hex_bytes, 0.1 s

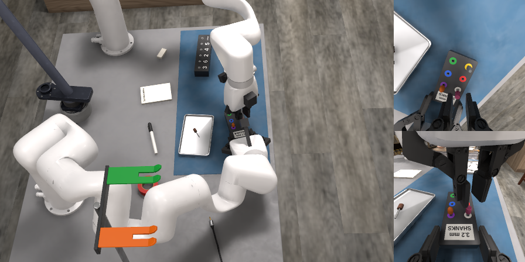R 28 1348 939, -18 45 87, 98 0 20, 59. L 32 1294 998, 2 100 -3, 83 0 56, 21. Camera 1376, -7 81 58, 100 9 0

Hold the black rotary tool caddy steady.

8008008008008008007F4800800800800800800C4D
